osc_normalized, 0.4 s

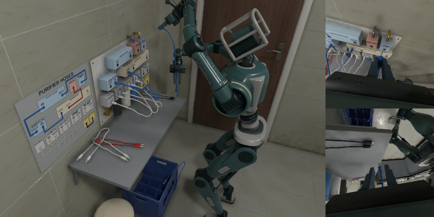R 461 -173 971, -24 63 -74, -94 -34 1, 28. L 539 -60 1367, 75 1 -66, 1 -100 0, 13. Base. Camera -28 1268 1763, 32 -77 -56, -92 -39 1

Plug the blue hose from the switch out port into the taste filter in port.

[-0.016, 0.044, -0.014, 0.000, 0.000, 0.000, 0.50, 0.000, 0.000, 0.000, 0.000, 0.000, 0.000, 1.00, 0.000, 0.000, 0.000]
